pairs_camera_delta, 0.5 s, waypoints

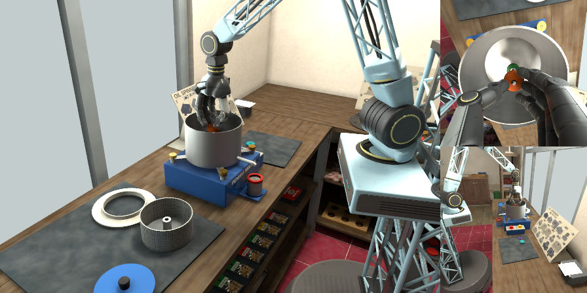R -22 -93 1248, -4 88 47, -69 -36 62, 23, tips 0 -21 174, 30 15 177, 0 25 178, -30 15 177. Base. Camera 755, 1 -89 -46

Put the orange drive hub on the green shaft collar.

position x=-1 y=+29 z=+15 grip=-15 thumb thumb_x=+0 thumb_y=+4 thumb_z=-1 index index_x=+0 index_y=+0 index_z=+0 middle middle_x=+0 middle_y=-4 middle_z=-1 ring ring_x=+0 ring_y=+0 ring_z=+0 | base forward=+0 left=+0 turn_left=+0.0
